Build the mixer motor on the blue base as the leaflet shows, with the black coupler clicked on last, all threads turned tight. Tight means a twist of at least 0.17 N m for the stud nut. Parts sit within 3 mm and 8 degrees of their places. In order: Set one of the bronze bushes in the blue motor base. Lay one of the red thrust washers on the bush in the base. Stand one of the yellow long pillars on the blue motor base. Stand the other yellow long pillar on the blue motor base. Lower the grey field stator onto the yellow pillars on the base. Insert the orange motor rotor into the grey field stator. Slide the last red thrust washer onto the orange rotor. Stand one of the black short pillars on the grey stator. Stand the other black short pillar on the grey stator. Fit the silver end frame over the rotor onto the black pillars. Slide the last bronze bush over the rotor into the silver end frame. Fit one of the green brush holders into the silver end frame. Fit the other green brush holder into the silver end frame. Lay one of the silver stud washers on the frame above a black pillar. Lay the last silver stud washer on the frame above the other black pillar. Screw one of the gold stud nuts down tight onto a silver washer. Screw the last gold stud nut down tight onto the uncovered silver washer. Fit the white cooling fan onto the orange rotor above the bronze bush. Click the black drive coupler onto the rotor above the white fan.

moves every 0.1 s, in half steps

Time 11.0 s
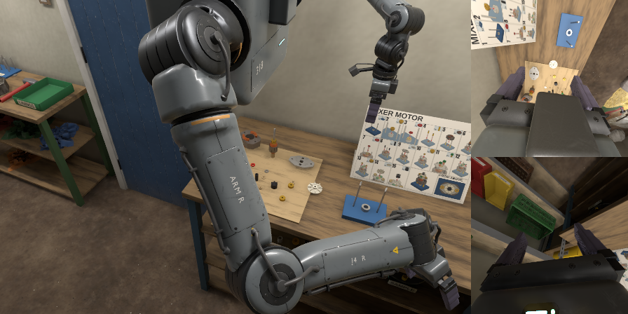C542 R613687343544589490460530586094e515615310 L615657479500600500460500408094e590559541

R349536484503460536500e467450433
R343532472501470539500e467454443
R349524468501478539500e471458454
R364514468501484535500e474462463
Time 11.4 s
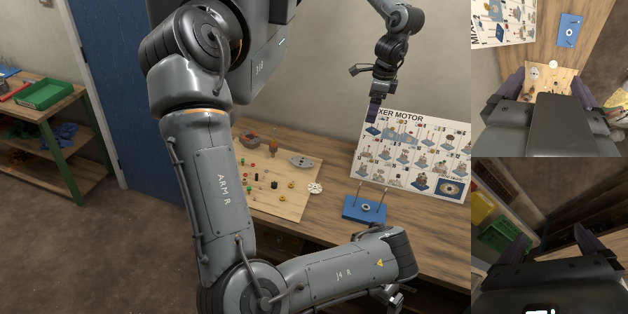C542 R578694339519598499433513573094e507604297 L615657479500600500460500408094e590559541

R387506469501490530500e479470472
R417500477501492524500e488478482
R451498487500496515500e496488490
R481500494
